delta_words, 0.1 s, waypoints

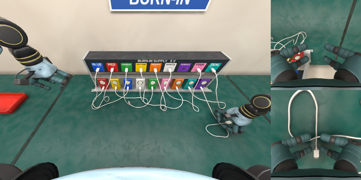R 486 516 180, -11 99 -2, -13 1 99, 18, tips 19 -17 109, 19 17 109, -19 17 109, -19 -17 109. L -345 306 271, 0 100 0, -100 0 -1, 34, tips 19 25 110, 19 -25 109, -19 -25 109, -19 25 110. Base. Head 0 50. Camera 518, 0 77 64, 100 0 0

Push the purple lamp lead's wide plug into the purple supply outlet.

R down 7 tipaway 0 close 1t500501500i500500501m500500500r500500500 L right 0 tipaway 0 open 1t500500500i500500500m500500500r500500500 B500500500 E500500
